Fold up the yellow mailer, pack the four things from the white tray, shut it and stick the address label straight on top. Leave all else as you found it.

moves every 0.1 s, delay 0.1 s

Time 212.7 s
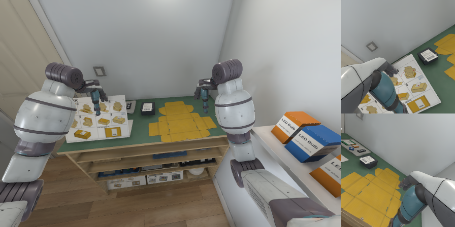C538 R548592397500600500482500598119t521486652i530630654m506630655e587629315 L400596395500600499518499402119t521513652i530370654m506370654e378610283

hold
L509501500500501500500t500497501i500503501m500504500
L522503501501502500500t500493501i500507501m500507500
L539506502502504500500t500490501i500510501m500510500
L552508502503505500500t500489500i500510500m500511500
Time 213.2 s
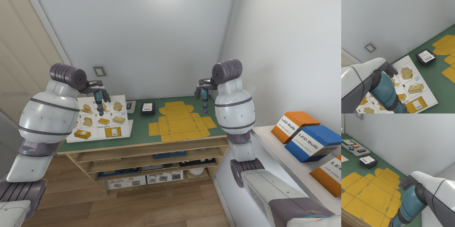C538 R548592397501600500482500598119t521486652i530630654m506630655e588629315 L408598395500600501515500401108t522506653i530378655m506377654e381612284

L561509502503506500500t500490500i500509500m500511500
L562509503503506500500t500490500i500510500m500511500
L562509504503506499500t500490500i500510500m500510500
L561510505503506499500t500494500i500509500m500505500
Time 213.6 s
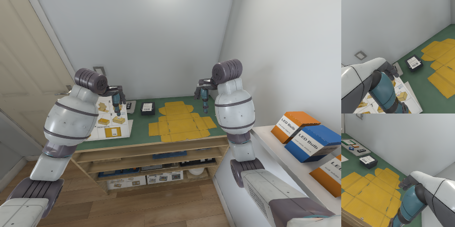C538 R548592397501600500482500598119t521486652i530630654m506630655e587629315 L433601397501600505507505400082t522494653i530391655m506391654e391618289

L559511510503507499500t500496500i500503500m500505500
L557512516503507500500t500501500i500499500m500501500
L555514522504507500500t500493500i500503500m500503500
L555515525504508499500t500499500i500501500
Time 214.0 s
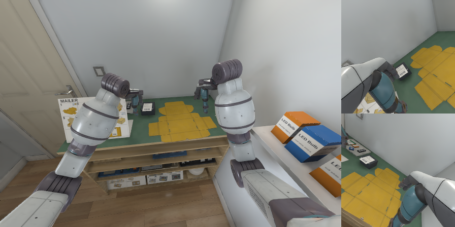C538 R548592397501600500482500598119t521486652i530630654m506630655e587629315 L457606403501600509498509400075t522490653i530395655m506395654e404621295

L554515526504508499500t500498500m500501500
L554513526504508499500t500490500i500506500m500505500
L554513526505507500500t500499500i500501500m500501500e523494516
L554514526505507500500t500496500i500503500m500502500e511484518
